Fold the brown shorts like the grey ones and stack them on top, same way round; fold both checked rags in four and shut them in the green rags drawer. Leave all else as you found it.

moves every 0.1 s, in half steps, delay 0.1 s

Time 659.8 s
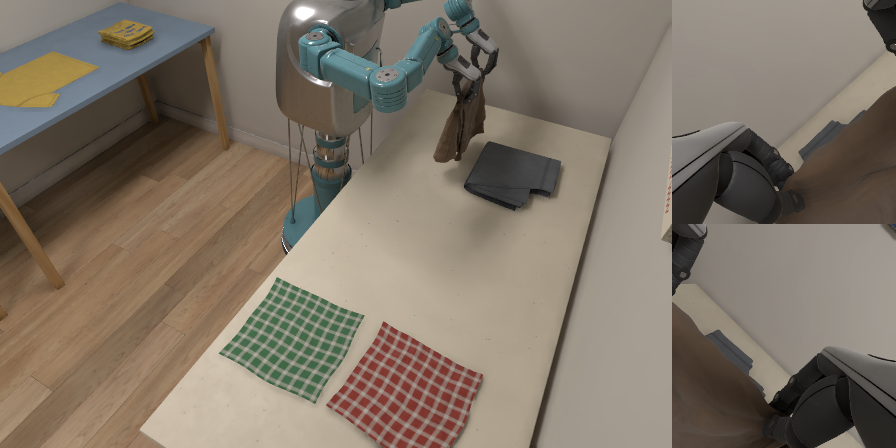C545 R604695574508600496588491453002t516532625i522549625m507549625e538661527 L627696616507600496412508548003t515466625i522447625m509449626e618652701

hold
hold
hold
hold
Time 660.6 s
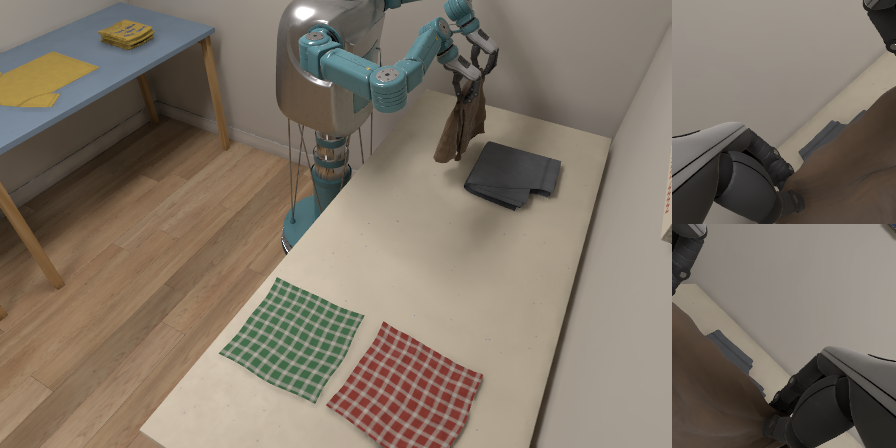C545 R604695574508600496588491453002t516532625i522549625m507549625e538661527 L627696616507600496412508548003t515466625i522447625m509449626e618652701

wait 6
R508498497499500497500 L508498497499500497500
R518496491496500494500 L519496491496500494500
R526496486493502490500 L531496486493502490500
R534494483492502488500 L539494483492502488500
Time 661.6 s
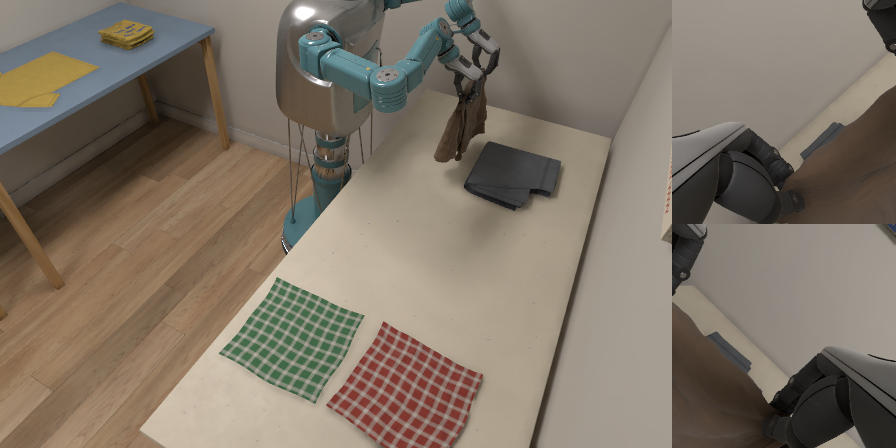C545 R606695574510599495587489453002t516532625i522549625m507550625e538661527 L629695615509599495413511548003t515466625i522447625m509449626e618652701

R538492480491502485500 L541494482491502485500
R538492480491502485500 L541492482491502485500i497520490
R538494480491502485500 L541492482491502485500
R538494480491502485500 L543492483491502485500
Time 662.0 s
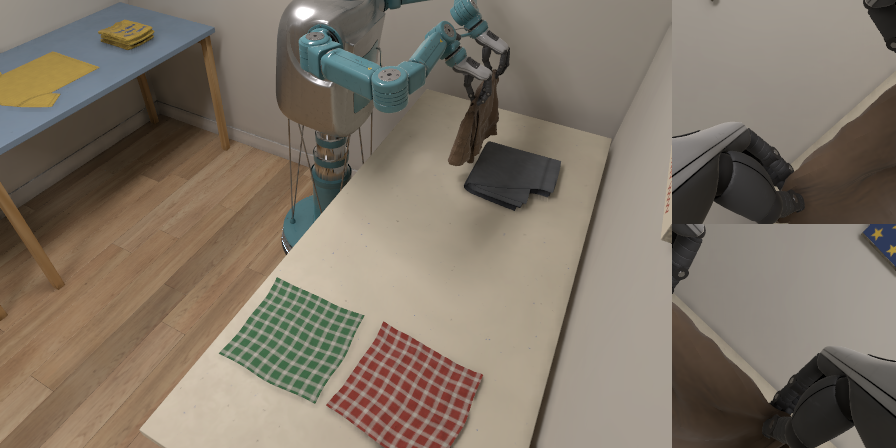C545 R615694569520597489585477452002t516533625i522549625m507550625e540662528 L639694610520597489415523548003t515466625i522447625m509448626e619655701

R539496478491502487500 L541496482491502485500e501506498
R539496478491502487500 L542498480491502487500e501504498
R539498478491502485500 L542500480491502487500
R539500478491502485500e506502505 L542500480491502485500
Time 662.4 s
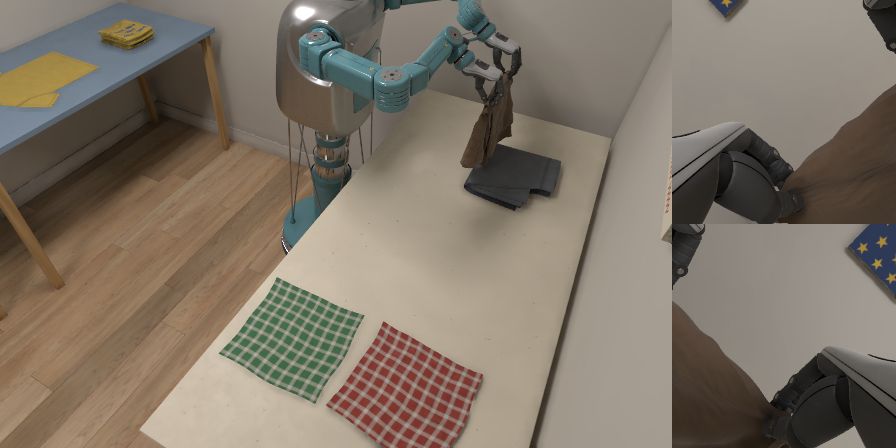C545 R624693564530594482581465453002t516533625i522550625m507550626e541663530 L648693606529594482419534548003t515465625i522447625m509448626e619656700

R540502476491502485500e505502504 L542500480491502485500
R540500476491502485500 L542500480491502485500
R538502476492502488500 L542502480491500487500
R538502476494502489500 L542502480492500490500
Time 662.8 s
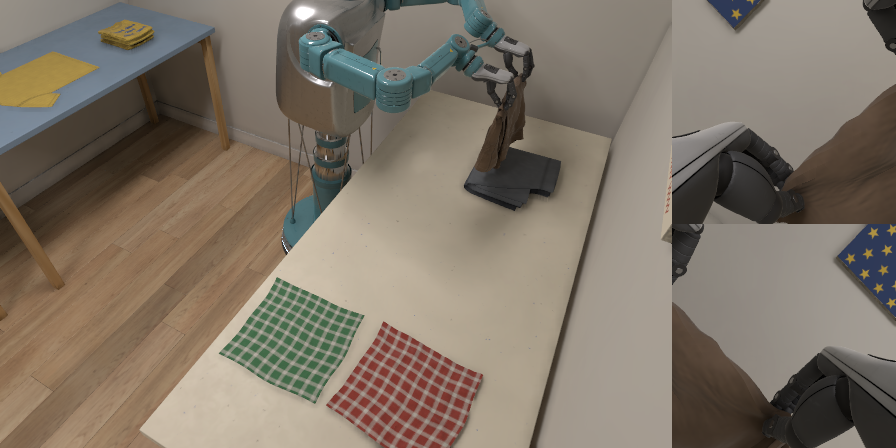C545 R633693560539589476576454454002t516533624i522550625m507550626e543664531 L658693601539589477424545547003t515465625i522447625m509448627e619660697

R540500476493500490500 L544500481493500490500
R540500475493500490500 L544498481495500491500
R540500475495500491500 L542500480495500491500
R540502475495500491500e509502509 L542502480493500490500e499508478
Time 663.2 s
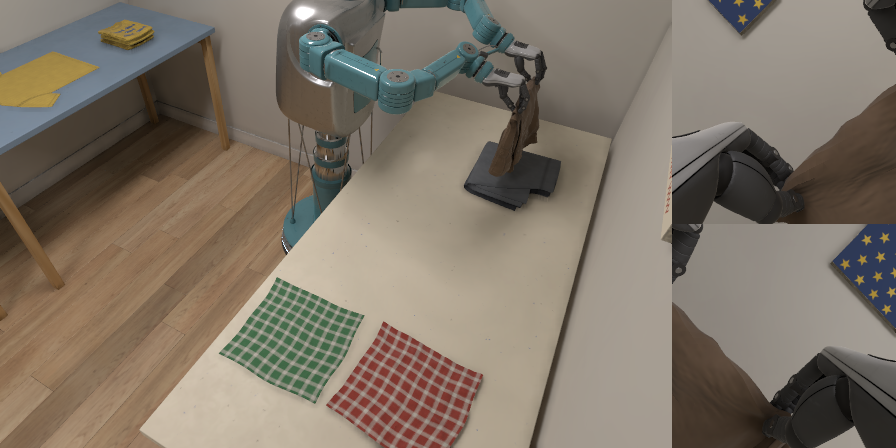C545 R641693555544586473573448456002t516533624i522550625m507550626e544665533 L666693597544586473427551545003t515465625i522447625m509448627e619662694

R539500474495500491500 L544500481493500490500
R538500476495500491500 L545500479495500491500
R539502474495500491500 L545500479495498491500
R541504473493500490500 L544502481493498490500
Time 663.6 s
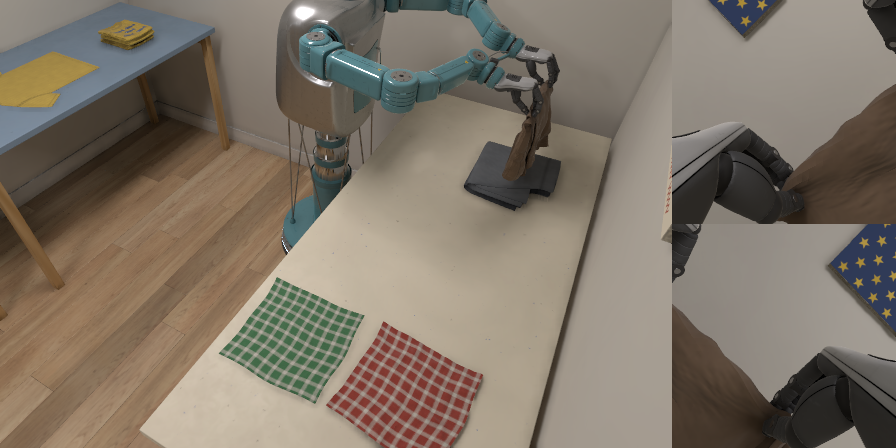C545 R650693551549582470570443458002t516533624i522550625m507550626e547666535 L675693592549582470430557543003t515465625i522447625m509448627e619664689

R540504475493500490500 L544504481493500492500
R539506474495502491500 L544504481494500493500
R539506472495502491500e517506521 L543504478495498491500
R540504470495500491500e519504522 L544504476493498490500
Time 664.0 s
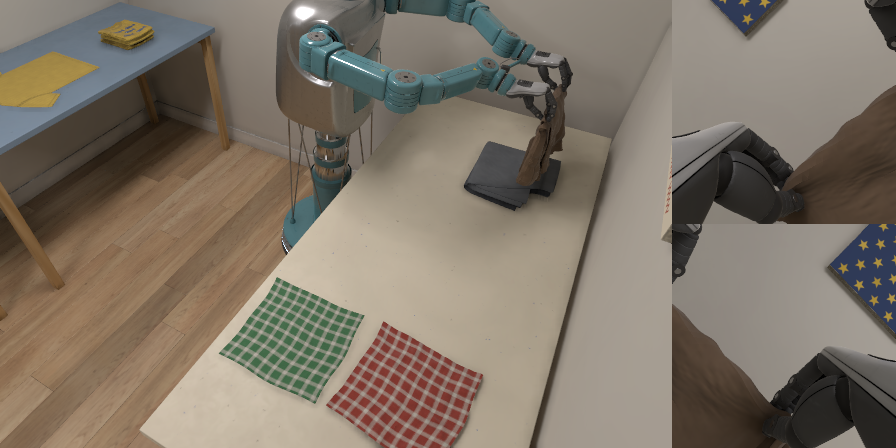C545 R659694546554578467566437460002t516533624i522550625m507550626e550669539 L684694587553578467434563541003t515465625i522447625m509448627e618668682

R540504470493500490500e517508525 L545506479493500490500
R541504473493500490500 L545504479493500490500
R541504473495500491500 L545504479495498491500
R539506472495500491500 L542506480495498491500
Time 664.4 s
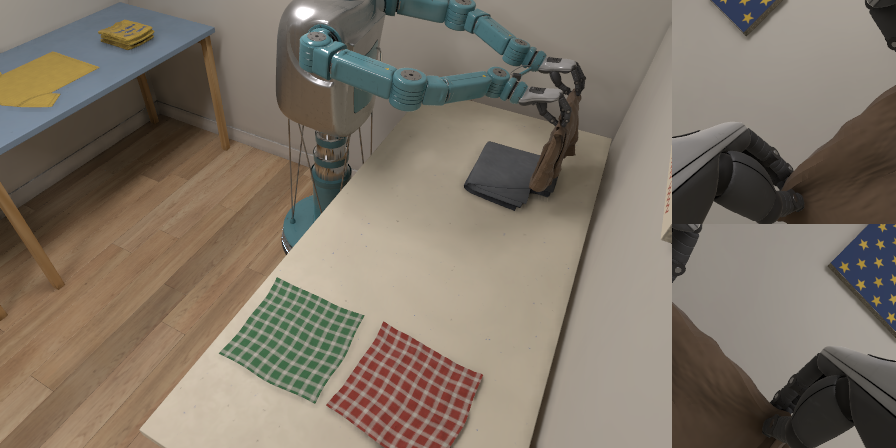C545 R669695539559572464562431463002t516533624i522550625m507550626e555671547 L694695580559572463439569538003t515465625i522447625m509448627e614672669

R531506475495500491500 L536502484494500493500
R521502483 L527502490495500496500
R510500489 L514500498497498497500
hold
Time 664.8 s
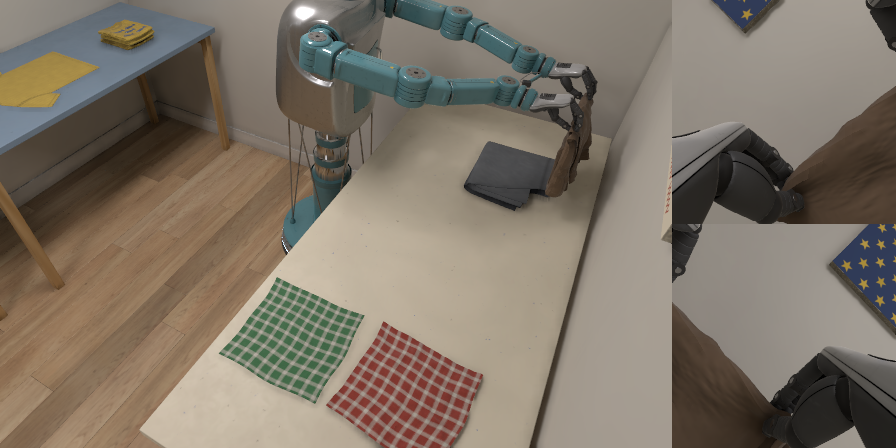C545 R676696536562569462559427465002t516533624i522550625m507550626e559673554 L701696577562569461442573536003t515465625i522447625m509448627e609674658

hold
hold
hold
hold
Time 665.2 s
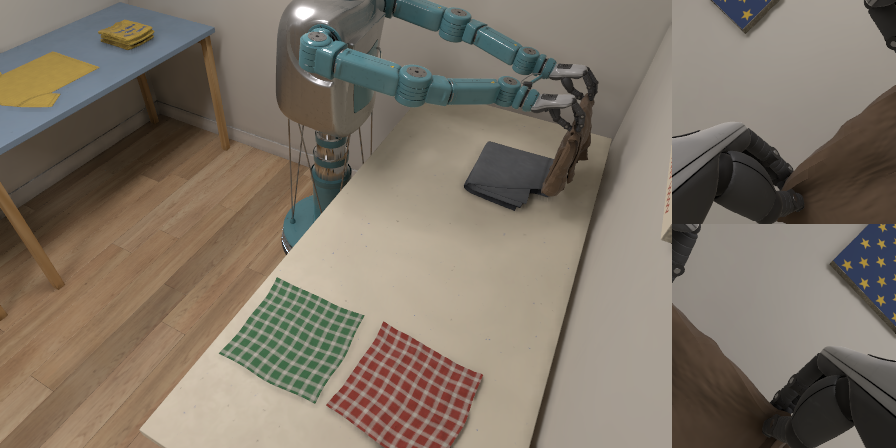C545 R676696535562569462559427465002t516533624i522550625m507550626e559673554 L701696577562568462442573536003t515465625i522447625m509448627e609674658

hold
hold
hold
hold
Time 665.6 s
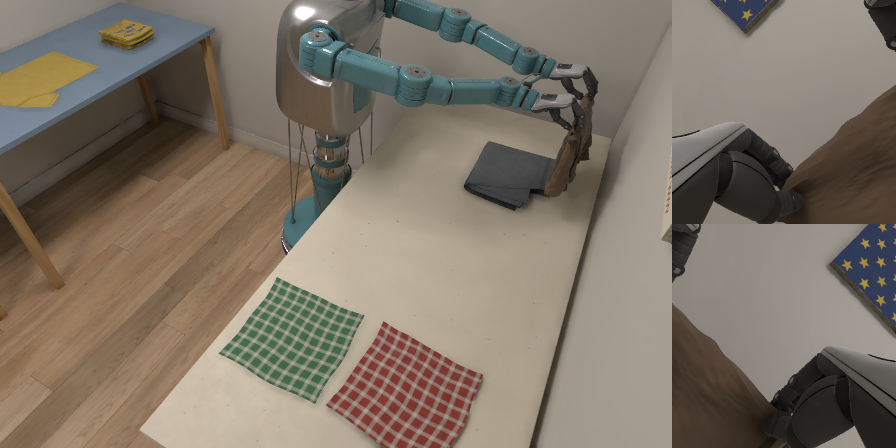C545 R676696535562569462559427465002t516533624i522550625m507550626e559673554 L701696577562568462442573536003t515465625i522447625m509448627e609674658

hold
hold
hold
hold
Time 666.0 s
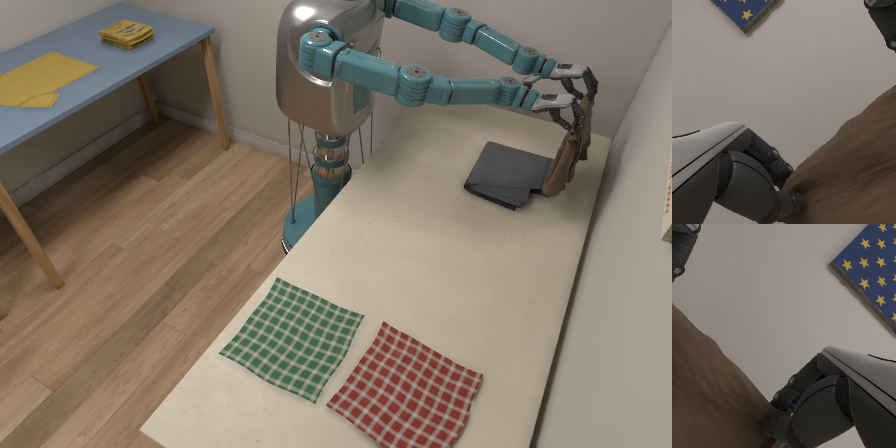C545 R676696535562569462559427465002t516533624i522550625m507550626e559673554 L701696577562568462442573536003t515465625i522447625m509448627e609674658

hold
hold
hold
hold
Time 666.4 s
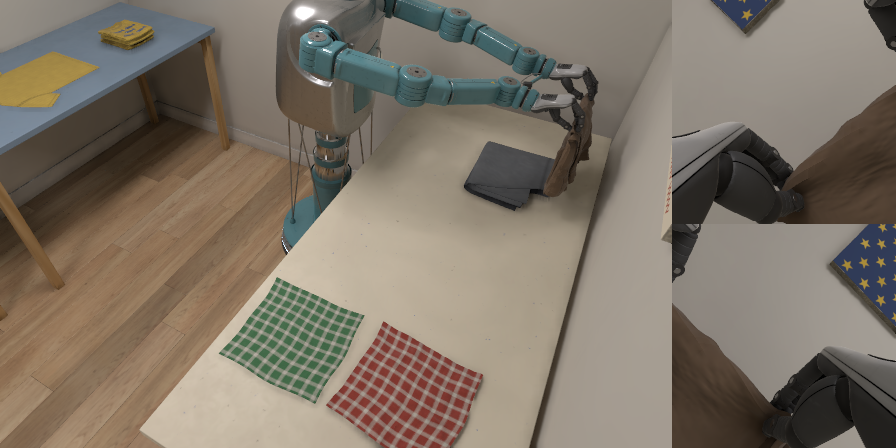C545 R676696535562569462559427465002t516533624i522550625m507550626e559673554 L701696577562568462442573536003t515465625i522447625m509448627e609674658

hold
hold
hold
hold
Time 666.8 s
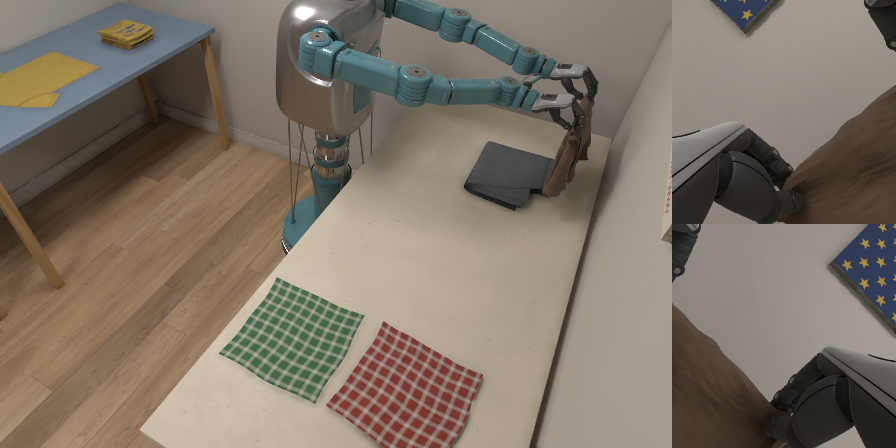C545 R676696535562569462559427465002t516533624i522550625m507550626e559673554 L701696577562568462442573536003t515465625i522447625m509448627e609674658

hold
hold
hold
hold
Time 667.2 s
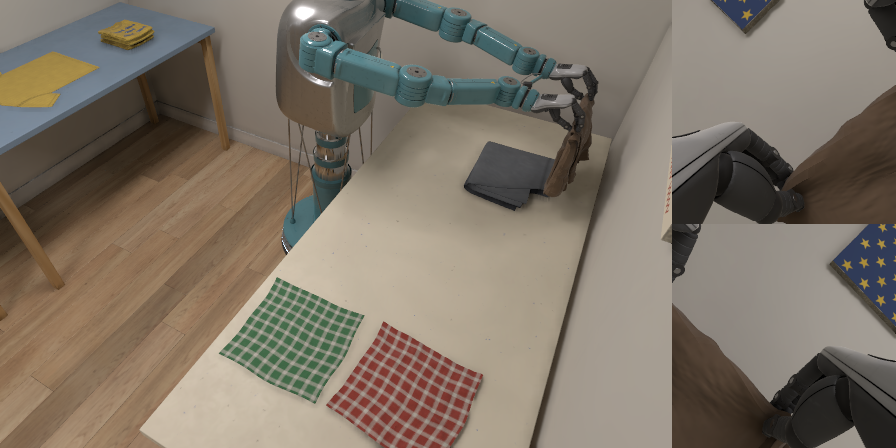C545 R676696535562569462559427465002t516533624i522550625m507550626e559673554 L701696577562568462442573536003t515465625i522447625m509448627e609674658

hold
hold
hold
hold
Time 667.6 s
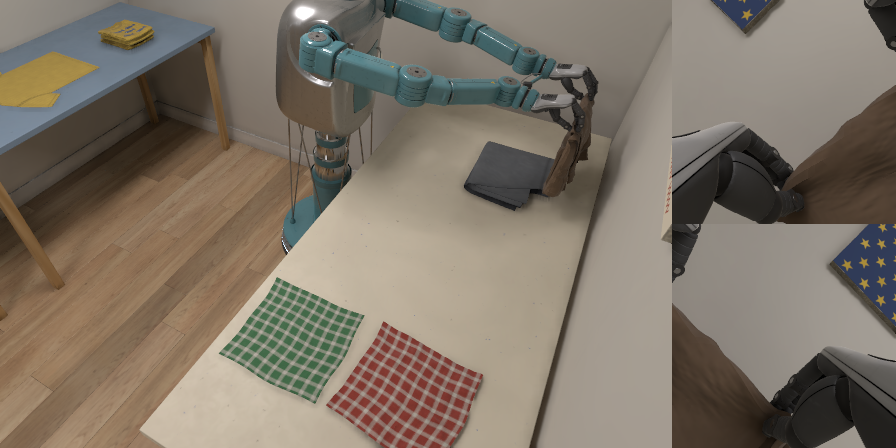C545 R676696535562569462559427465002t516533624i522550625m507550626e559673554 L701696577562568462442573536003t515465625i522447625m509448627e609674658

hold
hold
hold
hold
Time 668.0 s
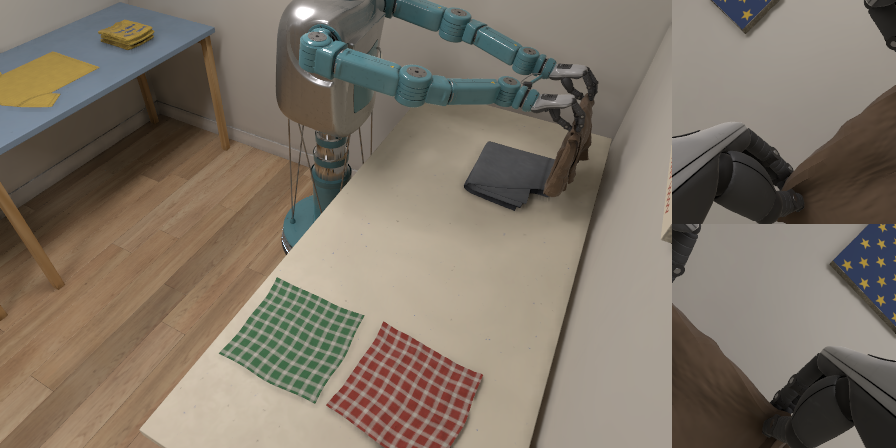C545 R676696535562569462559427465002t516533624i522550625m507550626e559673554 L701696577562568462442573536003t515465625i522447625m509448627e609674658

R499508497 L502504505
R501518498 L502512505
R502528496 L502524505
R502536496 L501530503
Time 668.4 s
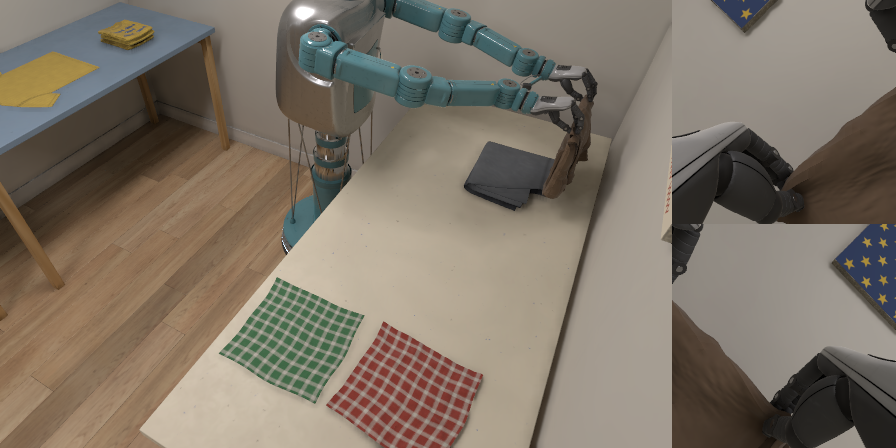C545 R676699536562569462559427465002t516533624i522550625m507550626e559675555 L701699577562568462442573536003t515465625i522447625m509448627e609676658

R502540496 L499532502
R503542497 L500532504
R503540497 L500532504
R500540500 L498532504
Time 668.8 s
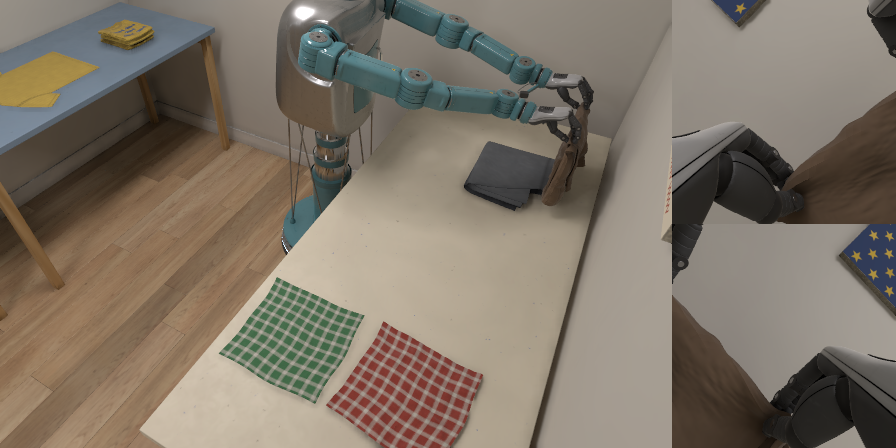C545 R677707535562569462559427465002t516533624i522550625m507550626e560678559 L701705577562568462442573536003t515465625i522447625m509448627e607679656

R495536502 L493530506
R489532504 L488526508
R482526509 L483524512e524514548
R474524512e481508456 L478522514
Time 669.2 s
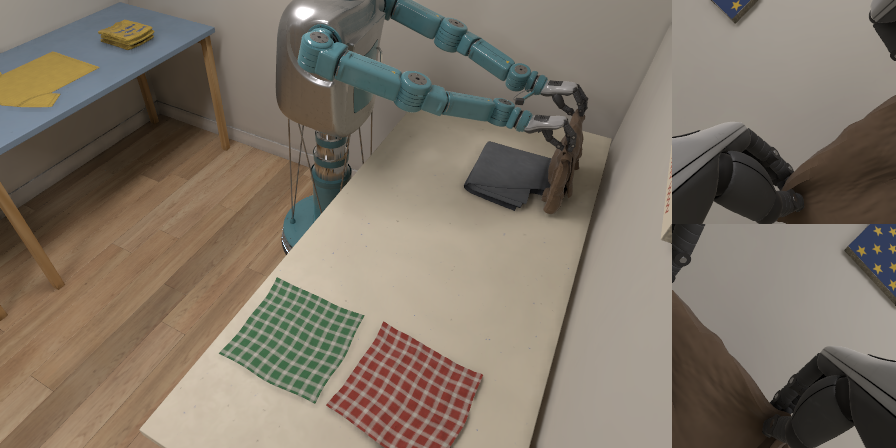C545 R676714536562569462559427465002t516533624i522550625m507550626e560682562 L699711578563568462442573535003t515465625i522447625m509448627e607683657

R469522514e479506455 L473522516
R468518516e479508459 L470520517
R467520518e481512465 L469522519
R468522516e482512472 L472524518
